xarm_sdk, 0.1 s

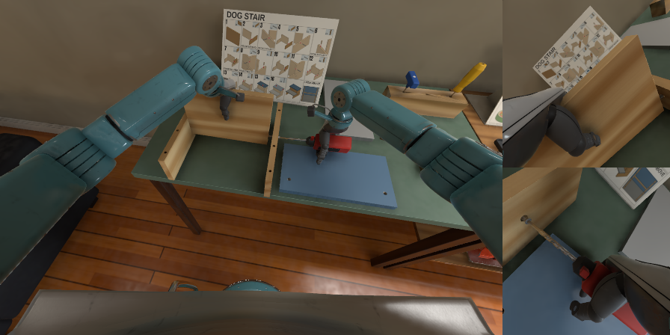R 534 -217 827, -60 14 -79, 76 -20 -62, 0, tips 19 22 123, 20 40 108, 6 30 86. L 632 78 939, 3 0 -100, -98 19 -3, 11, tips 14 -22 123, 21 -48 125, 5 -48 124. Base. Camera 134 1 1366, 56 1 -83, 2 -100 0
right.set_servo_cartesian([534.2, -217.0, 827.3, -141.9, 0.7, 76.1])
right.set_gripper_position(0)
right.move_thumb(18.8, 22.2, 123.1)
right.move_index(20.3, 40.4, 108.0)
right.move_middle(5.5, 30.5, 85.8)
left.set_servo_cartesian([631.6, 78.5, 939.0, -178.6, 0.4, -101.1])
left.set_gripper_position(99)
left.move_thumb(14.5, -22.2, 123.4)
left.move_index(21.0, -48.3, 125.0)
left.move_middle(4.7, -48.4, 124.5)
base.move(0.0, 0.0, 0.0)

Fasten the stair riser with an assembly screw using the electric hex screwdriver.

right.set_servo_cartesian([534.9, -208.3, 829.4, -141.4, 1.7, 77.1])
right.move_thumb(23.7, 47.9, 119.1)
right.move_index(20.3, 31.9, 102.8)
right.move_middle(6.0, 25.9, 73.0)
left.set_servo_cartesian([627.9, 70.2, 940.1, -178.0, 0.0, -101.6])
left.set_gripper_position(0)
left.move_thumb(20.8, -68.2, 101.4)
left.move_index(17.5, -21.3, 109.0)
left.move_middle(4.9, -33.3, 114.5)
